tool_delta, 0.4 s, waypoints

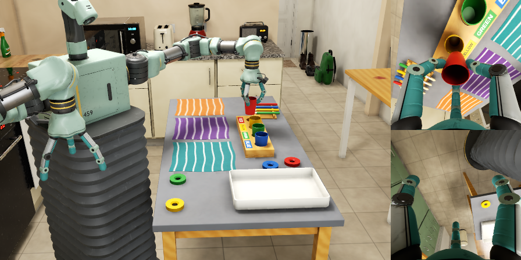R -333 487 901, 0 100 0, 67 0 74, 142, tips 0 -82 147, 71 41 147, -71 41 147. L 225 590 1620, 0 100 -1, -49 -1 -87, 43, tips 0 29 146, 26 -15 146, -26 -15 146. Base. Camera 739, -1 41 91, 100 3 0

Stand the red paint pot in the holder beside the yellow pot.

R500500500 L489436519501500500485t500488495i485508494m516509493
